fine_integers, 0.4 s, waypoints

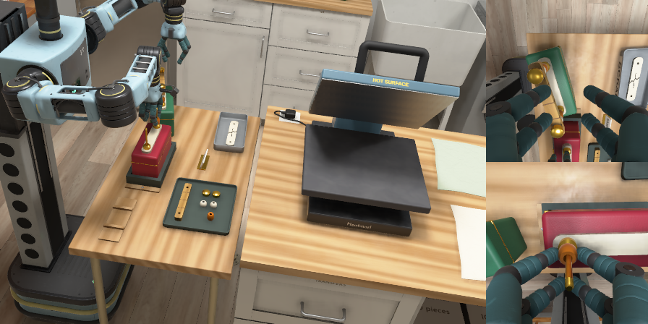R 343 27 154, 0 0 -100, -1 -100 0, 16, tips 18 -15 131, 19 17 131, -19 7 128, -19 -7 128. L 361 268 261, 0 0 -100, 100 -1 0, 35, tips 18 26 131, 19 -25 131, -19 -25 131, -19 25 131. Base. Camera 736 -1334 1090, -4 79 -61, 99 12 9
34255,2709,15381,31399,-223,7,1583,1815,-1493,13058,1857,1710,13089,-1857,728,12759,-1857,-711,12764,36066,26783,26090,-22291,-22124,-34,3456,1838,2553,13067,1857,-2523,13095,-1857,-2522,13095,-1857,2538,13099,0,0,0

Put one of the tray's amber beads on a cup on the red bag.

34253,2695,15377,31398,-223,2,2652,1815,-2206,13082,1857,2399,13110,-1857,1540,12869,-1857,-1571,12885,36062,26789,26092,-22291,-22120,-40,3452,1838,2490,13063,1857,-2528,13089,-1857,-2527,13089,-1857,2504,13092,-7,3,0
